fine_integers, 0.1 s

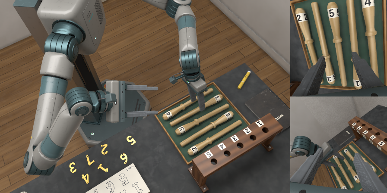R 466 -417 443, 75 41 -51, 11 -85 -52, 70. L 617 -237 138, 20 -19 -96, -61 75 -27, 60. Camera 609 -878 1281, -18 48 -86, 98 18 -10
46632,-41748,44339,-23384,1788,-11109,6982,61738,-23722,13776,-10082,28186,-3783,6004

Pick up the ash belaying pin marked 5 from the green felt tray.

46633,-41741,44334,-23385,1785,-11108,6982,61850,-23825,13052,-10081,28189,-3784,5604
